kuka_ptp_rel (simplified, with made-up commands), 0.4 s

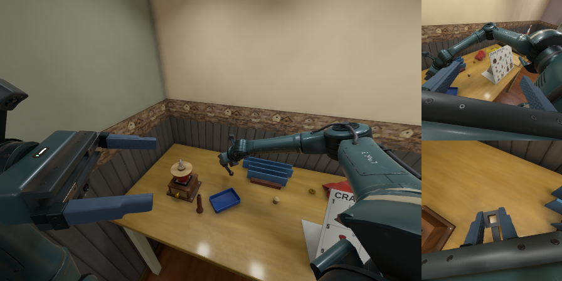R joints 85 55 -112 88 -127 37 59, 599 -336 114, 60 0 -80, -1 -100 0, 26. L joints 40 -8 -6 133 87 -105 172, 290 -14 468, -14 -97 -22, -99 15 -2, 110. Torso joints 465. Base. Camera 111 -37 613, 77 -34 -54, -41 -91 0

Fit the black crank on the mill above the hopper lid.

R: PTP_REL {A1 9.43, A2 -2.30, A3 1.58, A4 2.17, A5 27.14, A6 0.95, A7 -37.72}
R: GRIP(14.8)
